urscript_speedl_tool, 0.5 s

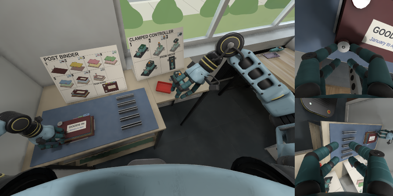R 131 377 273, -53 82 -21, -76 -57 -31, 19, tips 19 -18 131, 19 18 131, -19 18 131, -19 -18 131. L -451 584 122, 5 100 -7, 83 0 56, 23, tips 19 19 131, 19 -20 131, -19 -15 131, -19 15 130. Base. Camera 651, 0 84 55, 100 0 0

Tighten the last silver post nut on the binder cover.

speedl(in_tool([0.000, 0.000, 0.000, 0.00, 0.00, 0.00]), a=5) # right
rq_move(211) # right
set_thumb([0.000, 0.000, 0.000]) # right
set_index([0.000, 0.000, 0.000]) # right
set_middle([0.000, 0.000, 0.000]) # right
set_ring([0.000, 0.000, 0.000]) # right
speedl(in_tool([0.018, -0.033, -0.002, 0.18, 0.00, 2.11]), a=5) # left
rq_move(244) # left
set_thumb([0.000, -0.021, -0.009]) # left
set_index([0.000, 0.028, -0.013]) # left
set_middle([0.000, 0.026, -0.013]) # left
set_ring([0.000, -0.027, -0.012]) # left
set_base([0.000, 0.000, 0.000])
